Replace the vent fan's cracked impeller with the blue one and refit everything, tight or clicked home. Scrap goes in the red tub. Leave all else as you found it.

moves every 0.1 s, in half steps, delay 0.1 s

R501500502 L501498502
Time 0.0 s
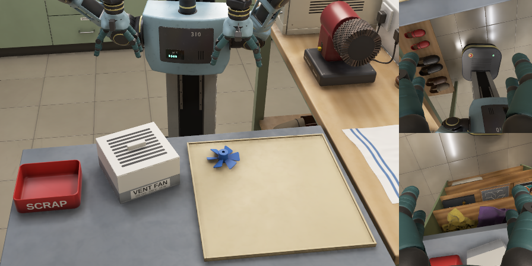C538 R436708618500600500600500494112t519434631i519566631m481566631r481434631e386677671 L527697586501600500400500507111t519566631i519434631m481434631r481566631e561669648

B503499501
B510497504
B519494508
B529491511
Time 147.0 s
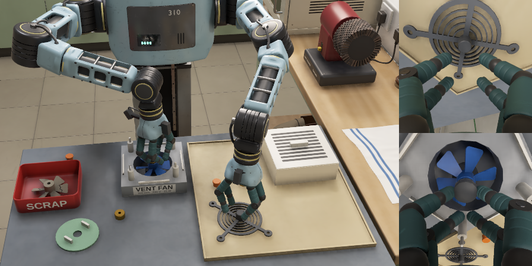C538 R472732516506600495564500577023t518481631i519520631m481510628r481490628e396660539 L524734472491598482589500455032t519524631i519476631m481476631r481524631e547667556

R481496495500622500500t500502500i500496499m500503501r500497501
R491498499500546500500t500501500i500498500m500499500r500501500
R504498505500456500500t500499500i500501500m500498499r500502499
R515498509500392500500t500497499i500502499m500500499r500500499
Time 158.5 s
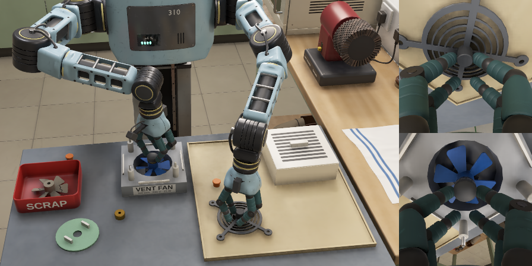C538 R472732523505600507425500566024t518480631i519520631m481512629r481486629e396664539 L524740473491598482589500455016t519515632i519483631m481486631r481514631e546670556

R504498490499592498500m500497499 L499466503i500518492m500514493
Rt501507498m500499499r500501499 L498480505t500489496
Rt501505498i500492497m500502500r500498500 Lr500491496
Rt501504499i499493498m500504501r500496501
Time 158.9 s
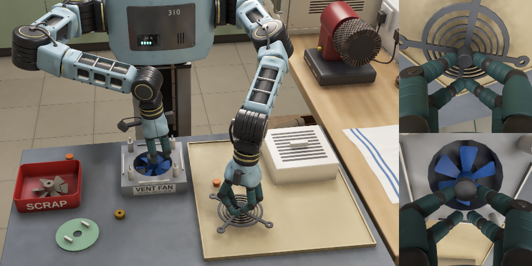C538 R473732520509600502475500597024t518480631i519520631m481509628r481489628e396663539 L524734472491598482589500455014t519514630i519484630m481494627r481506627e547667556

Ri499494498m500505501r500495501
Rt501507498i499491497m500499500r500500501
Rt501509497i499487495m500494498r500505498
Rt500512496i499483494m500490496r500510496
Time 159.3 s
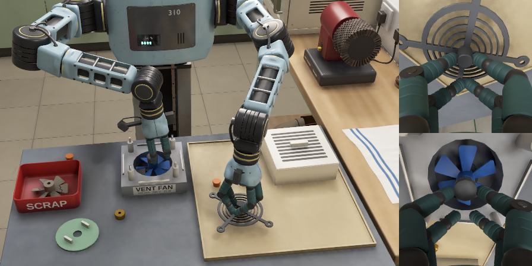C538 R473732520509600502477500597024t518480631i519520631m481513629r481485629e396663539 L524734473491598482589500455014t519514630i519484630m481494627r481505627e547667556

Ri499484494m500493497r500507497 L497498503
Rt500510497i499485495m500498499r500502499
Rt501508498i499488496m500503501r500498501
Rt501506498i499490497m500505502r500496502
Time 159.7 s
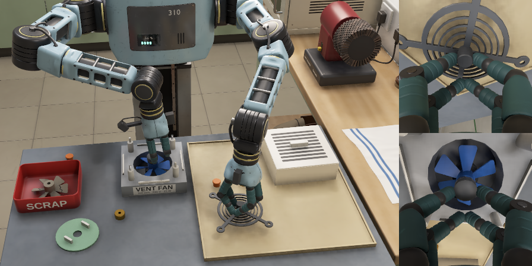C538 R473732520509600502477500597023t518481631i519520631m481506627r481492627e396663539 L524734472491598482589500455014t519514630i519484630m481494627r481505627e547667556

Rt501505499i499492498m500505502r500495502
Ri499492498m500504502
Ri499492498
Ri499491497m500501500
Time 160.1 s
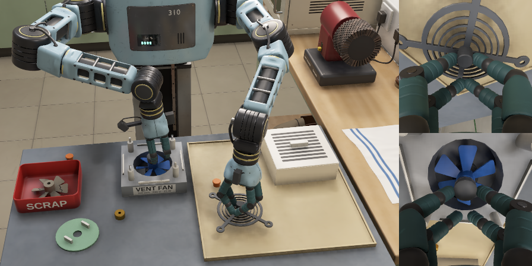C538 R473732520509600502477500597024t518480631i519520631m481511629r481487629e396663539 L523734472491598482589500455014t519514630i519484630m481494627r481505627e547667556

Ri499492497
Ri499492497
R497500499500524500500i499492497
R497500493500568500500t500506498i499491497m500499500r500501500
R495500487500608500500t500507498i499491498
R493498483500628500500t500506498i499492498m500500501r500499500
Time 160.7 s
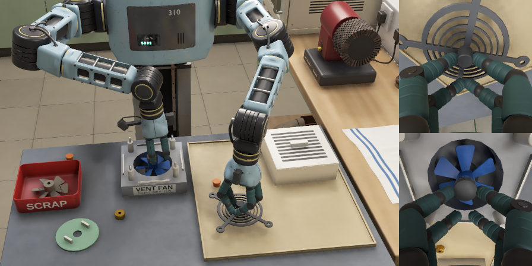C538 R473732520509600501491500600024t518480631i519520631m481511629r481487629e396663539 L523734472491598482589500455014t519514630i519484630m481494627r481505627e547667556

R493496483500634500500i498492498m500501500r500499500
R490496487500636500500i498492498e509484501
R487498488500636500500i498491498e509482501
R485498491500636500500i498490497m500499500r500501500e507484501
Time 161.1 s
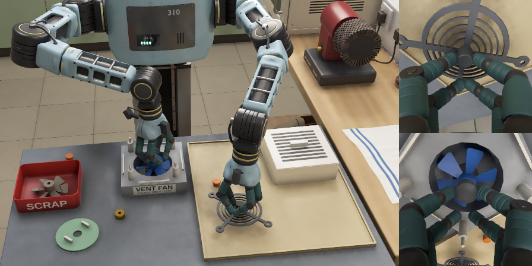C538 R472732516507600494564500576024t518481631i519521631m481512629r481486629e396661540 L523734473491598482589500455014t519514630i519484630m481494627r481505627e547667556

R485498495500612500500i498490497e509488501
R490498497500568500500i498490497
Ri498490497 L500498504
Ri498490497
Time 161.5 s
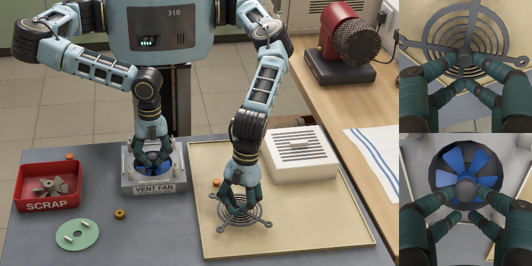C538 R469732515502600491598500519024t518480631i519521631m481511629r481487629e397658540 L523734472491598482589500455014t519514630i519484630m481494627r481505627e547667556

R499498503500502500500i498490497
Ri498490497
Ri498490497
Ri498490497
Rt500503500i499495499
Rt500501500i500499500
R500488504t500498500i500502500m500502500r500498500 L496480506
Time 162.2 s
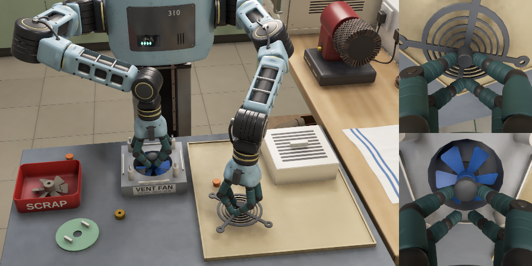C538 R469732515501600491599500516025t518480631i519521631m481511629r481487629e397658540 L523734472491598482589500455014t519514630i519484630m481494627r481505627e547667556

R499474503t500496499i500504499m500505500r500495500 L493448509
R499452503t500493499i500507499m500512501r500490501 L475420523i500518492
R499434503i500505500m500512502r500489502 L446408543e514430518
R493428503500494500500t501497500m500510501 L417424566500502500500
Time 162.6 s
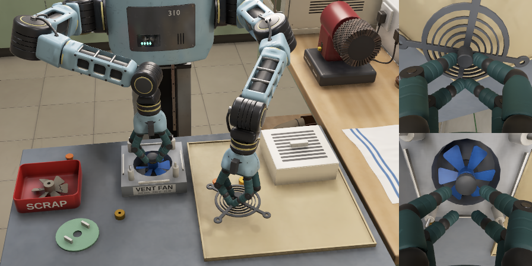C538 R469727515501600491599500516036t518474631i519526631m481518629r481481629e397656540 L521725474491598482589500455014t519514630i519484630m481494627r481505627e548663557

R479430502501482502500m500506501r500494501 L394452584501502502500
R460446501501454504500m500504501 L380478593
R440468501503420507500i500499500 L375492598
R428488503502392510500 L374498598501502502500
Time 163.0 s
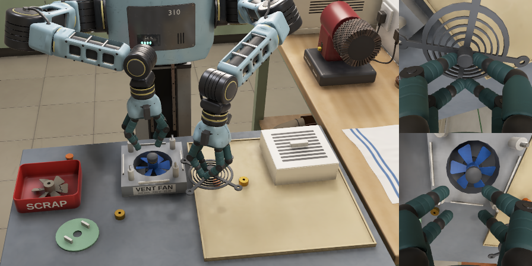C538 R465716515502600492595501532039t519473631i519528631m481526631r481474631e393652542 L503717488491598482589500454014t519514630i519484630m481494627r481505627e551651561

R427498506502380510500m500501500 L374498598
R433500510501376508500 L377500595501502504500
R436502513503374507500e447514524 L382500593
R435502515501374508500 L397500580
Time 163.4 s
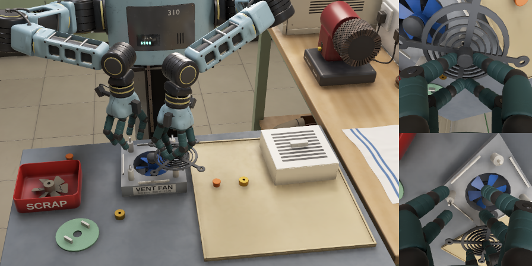C538 R452715516502600494550504586038t519473631i519527631m481527631r481474631e382655546 L481717504490598481589500453014t519514630i519484630m481494627r481505627e545644562

R433500516501374508500 L417500568
R429500516501374508500 L443500547
R424500515503374507500 L472500526
R417500514504374505500
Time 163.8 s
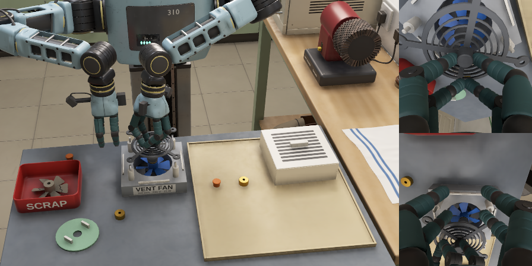C538 R440715518501600496476504597038t519473631i519527631m481527631r481474631e372658552 L467717515490598482588501453014t519514630i519484630m481494627r481505627e537641561

R408498511504374505500e441520552
R404498508503382503500e443514557 L501498502
R408498507501400504500 L501498502
R429498505501430504500
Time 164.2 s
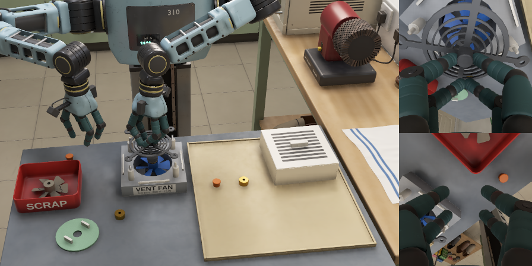C538 R424716519501600499417501555038t519473631i519527631m481527631r481474631e361661561 L466717515489598482588501453014t519514630i519484630m481494627r481505627e537641561

R460498503501462502500
hold
hold
hold
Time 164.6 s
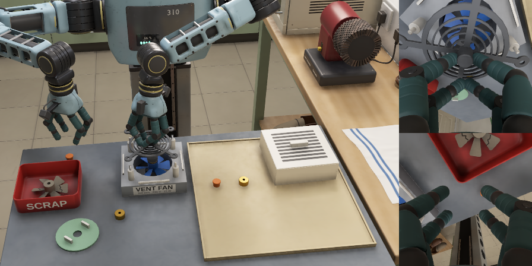C538 R416715520501600500406501534038t519473631i519527631m481527631r481474631e356663567 L466717515489598482588501453014t519514630i519484630m481494627r481505627e537641561

hold
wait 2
L503498503
R504500500 L505498502
hold
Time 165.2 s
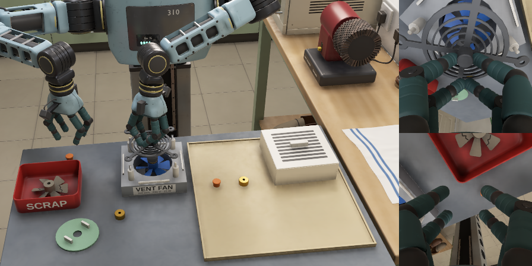C538 R416715520500600500406500534038t519473631i519527631m481527631r481474631e356663566 L466717515489598482588501453014t519514630i519484630m481494627r481505627e537641561

hold
R501498504
hold
L501500502
L503508503500502500500
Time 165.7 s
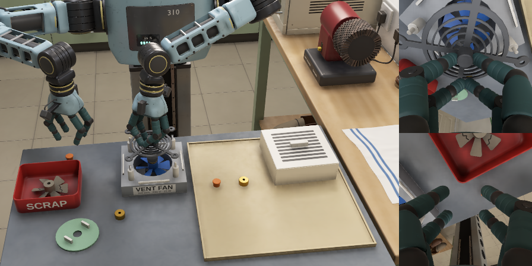C538 R417716520500600500406500534038t519473631i519527631m481527631r481474631e356663566 L467717515489598482588501453014t519514630i519484630m481494627r481505627e537641561

L504516505
L504520505
L504518505
L503514503
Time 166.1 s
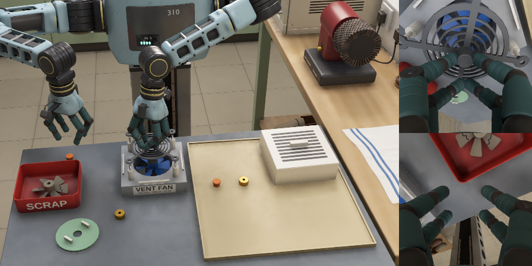C538 R417716520500600500406500534038t519473631i519527631m481527631r481474631e356663566 L467720516489598483588501452014t519514630i519484630m481494627r481505627e537642561

L503512503
L501522502
L501530502
L501526502
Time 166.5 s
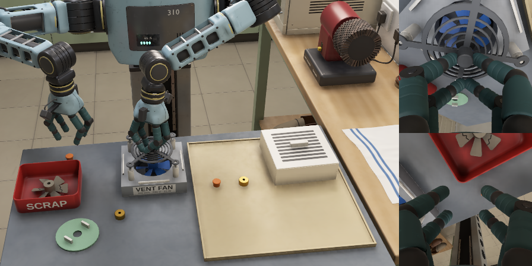C538 R417716520500600500406500534038t519473631i519527631m481527631r481474631e356663566 L467723516489598483588501452014t519514630i519484630m481494627r481505627e537643560

hold
hold
hold
R519488484t500501500i500496499m500497500r500502500 Lt500495498i500510496m500505498r500496498
R541480462t500505500i500491498m500492499r500508499 L503496501t500499500i500500499m500500501r500501500
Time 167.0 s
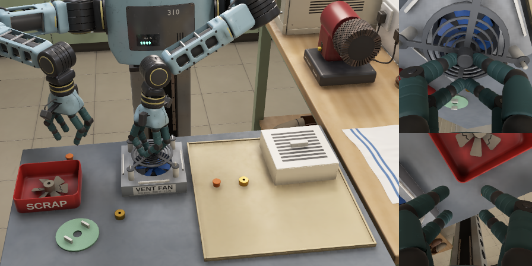C538 R417716520500600500406500534038t519473631i519527631m481527631r481474631e356663566 L467726516489598482588501452014t519514630i519484630m481494627r481505627e536644560

R571482430502500499500t500501500i500497499m500498499r500502500 L503478501t500502500i500498500m500498500r500502500
R594490408504500499500i500502500m500501500r500499500 L509462501500502500500t500501500i500499500m500499500r500501500
R608496394506500498500i500504501 L535464497501510497500t500503500i500498500m500497500r500502500
R614500392506500498500 L572480491500520496500t500505500i500495500m500492501r500508501
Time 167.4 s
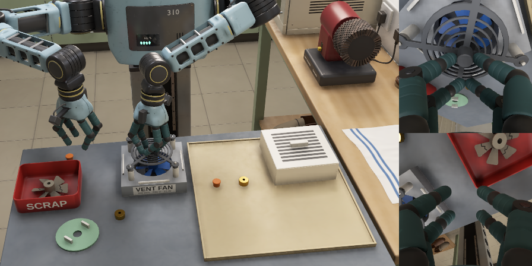C538 R427713509501600502406500534032t519475631i519523630m481523630r481477630e366660555 L467723515489598482588501452018t519517631i519482630m481492628r481508628e537643560

R613522394506500498500 L608494485502534495500t500508500i500490500m500487502r500514502
R605548402503500497500 L639502481503546490500i500498499m500487502r500514502e593514521
R583584423501500497500 L654504477504558490500i500506499m500490502r500510502e596524524
R554608448501500497500 L654504481506566489500t500502500i500505499m500494501r500506501e588526527
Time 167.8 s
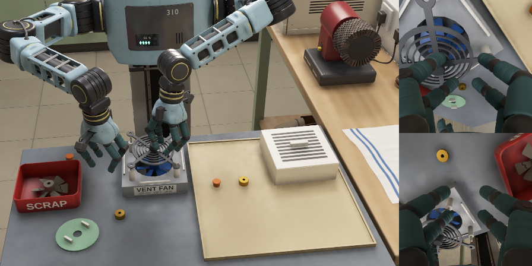C538 R445716490502600507406499534035t519474631i519525631m481525631r481475631e391661541 L483720513489598485578499438038t519524631i519469631m481481630r481519629e549644563

R524608475 L649504485506568489500i500505500m500496501r500504501
R507590491 L647510484507566491500
R500554500 L634534485505558491500
R498526501 L616560488504550494500
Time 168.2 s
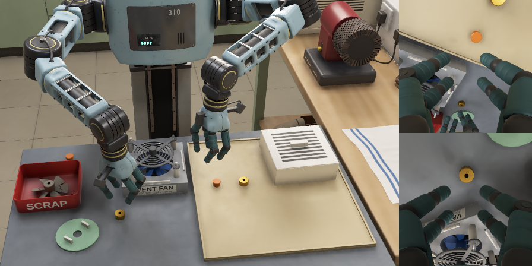C538 R453734483503600509406500534035t519474631i519525631m481525631r481475631e402670537 L509721509490599493548498412035t519526631i519474631m481475631r481525631e565648569

L579574494503534497500
L544572497501518497500
L515550500501508497500
hold
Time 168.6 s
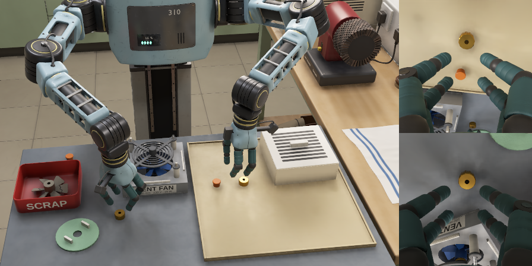C538 R453737483503600508406500534035t519474631i519525631m481525631r481475631e402671537 L525733508491600498526500403034t519526631i519475631m481475631r481525631e571656570

hold
hold
hold
hold
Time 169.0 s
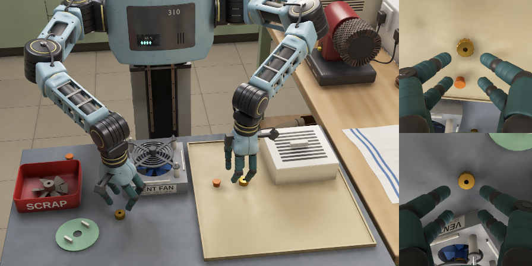C538 R453737483503600508406500534035t519474631i519525631m481525631r481475631e402671537 L526736507492600498524500403034t519526631i519475631m481475631r481525631e571658570

hold
hold
L498498501
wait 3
R497518503 L497518503
R496536506 L497536503
R496546506 L497544503
